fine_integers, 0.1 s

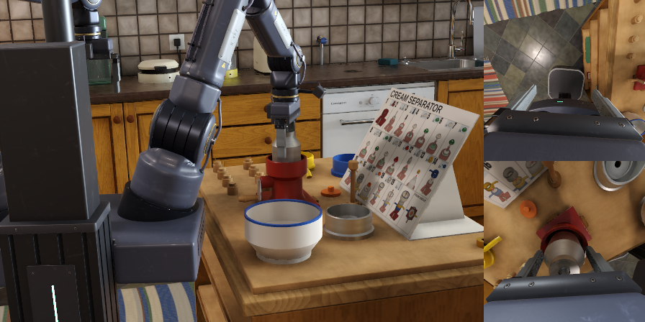R 350 -426 945, 0 0 -100, -96 29 0, 85. L 374 50 1107, 0 0 -100, 0 -100 0, 110. Base. Camera -1197 -342 1328, 97 2 -26, 1 -100 -4
35016,-42592,94450,18652,-25268,-2,8512,37388,4999,110691,-31403,-2,34,11000,0,0,0

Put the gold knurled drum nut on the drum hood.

35002,-42573,95204,18643,-25263,35,8512,37403,4993,110692,-31411,-2,15,11000,-9,-19,3
